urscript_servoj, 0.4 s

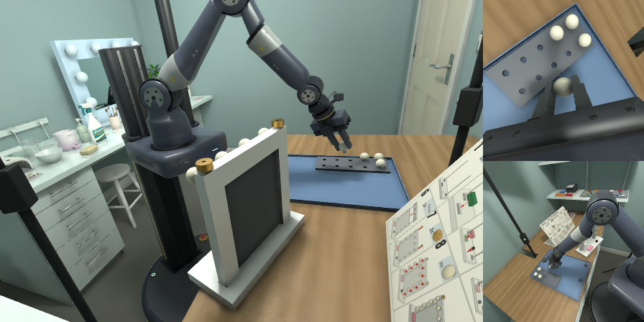R joints -35 54 84 21 14 -79, 528 353 106, 34 35 -87, 93 1 37, 28. Torso joints 580. Base. Camera 843 -413 454, -66 62 -43, 72 68 -12
servoj([-0.6129, 0.9421, 1.4718, 0.3744, 0.2411, -1.3803])
rq_move(191)
set_torso([0.580])
set_base([0.000, 0.000, 0.0000])

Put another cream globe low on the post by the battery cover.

servoj([-0.6064, 0.8644, 1.6665, 0.3351, 0.0443, -1.6339])
rq_move(255)
set_base([0.000, 0.000, -0.0001])
